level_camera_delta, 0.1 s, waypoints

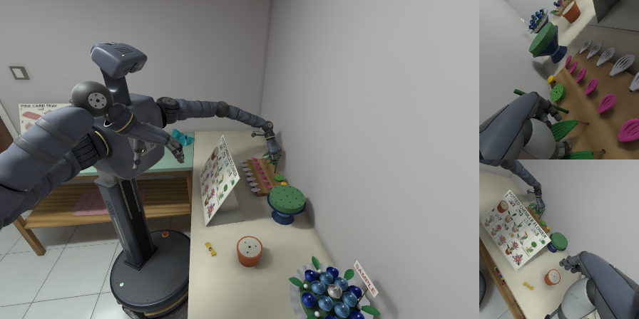R -219 340 512, 0 100 0, 84 0 54, 96, tips 15 -12 123, 21 106 124, 4 106 125, -13 107 122, -28 104 102. L 243 724 1145, 17 99 1, -22 3 97, 21, tips 15 -21 125, 15 -72 125, 6 -43 74, -10 -40 66, -22 -39 59. Base. Camera 802, 2 53 85, 100 -5 0

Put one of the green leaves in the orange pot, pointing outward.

R501500500500501500500t500500500 L500500500500500500491t500494500i500505500m500500499r500500499l501500500 B500500500
